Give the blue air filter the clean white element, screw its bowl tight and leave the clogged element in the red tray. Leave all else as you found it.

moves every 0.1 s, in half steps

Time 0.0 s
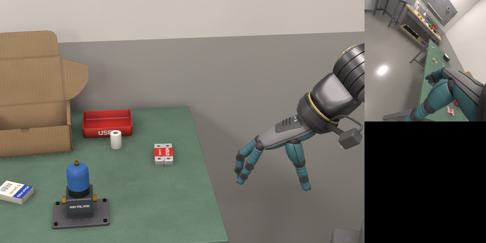C529 R536633443500600500402500521081t513490603i518589604m503590605e598636490

R498498502
R498494502e500496500
R498486502e500486500
R501472504e500472502
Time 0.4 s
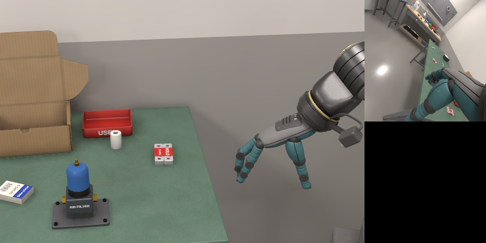C529 R536632443500600500402500521081t513490603i518589604m503590605e598635489

R499456504e498462498
R499442504e492458489
R498436502e488458484
R498440502e494454489
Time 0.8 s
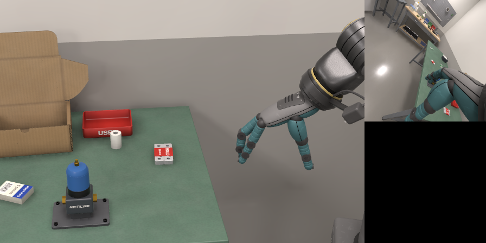C529 R536622443500600500402500521081t513490603i518589604m503590605e597629488

R500444502e499450496
R498448502e500448500
R500448502e500448500
R498448502e500450498
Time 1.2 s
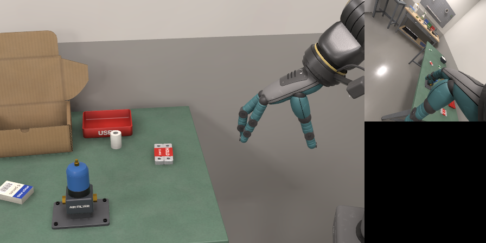C529 R536613443500600500402500521081t513490603i518589604m503590605e596620487

R498448502e500450500
R498446502e498450498
R498446502e500448500
R499446504e500446500
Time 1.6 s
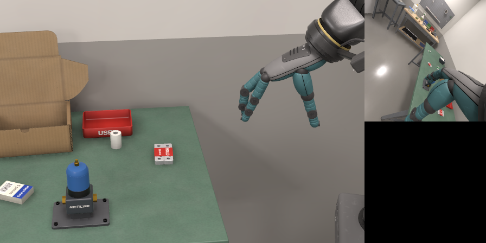C529 R536604443500600500402500521081t513490603i518589604m503590605e596611487

R499446504e502446502
R501450504e506442507
R500460502e514436520
R498476502e512452518
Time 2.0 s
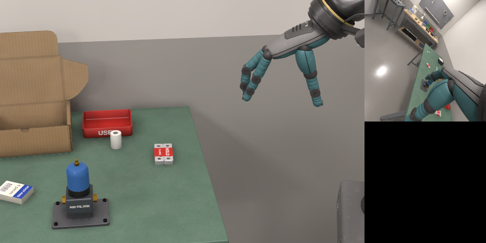C529 R536596443500600500402500521081t513490603i518589604m503590605e597602488

hold
R499496504
hold
hold
hold
